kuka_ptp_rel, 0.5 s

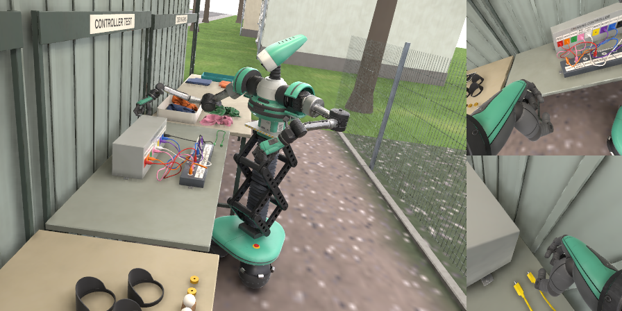R joints 24 45 20 70 50 -70 -10, 520 -586 947, 10 17 -98, 96 -28 5, 14, tips 18 27 107, 17 68 108, 6 44 74, -10 40 66, -21 39 59. L joints 78 80 -74 82 120 -66 -29, 487 406 1041, -16 -25 -95, -86 51 1, 12, tips 17 -28 106, 17 -66 108, 7 -44 74, -9 -40 66, -21 -39 60. Torso joints 313. Base. Camera 1682 1397 1646, -66 -65 -36, -73 67 13

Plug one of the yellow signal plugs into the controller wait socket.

R: PTP_REL {A1 1.10, A2 -3.70, A3 0.11, A4 -14.66, A5 2.57, A6 8.28, A7 -8.33}
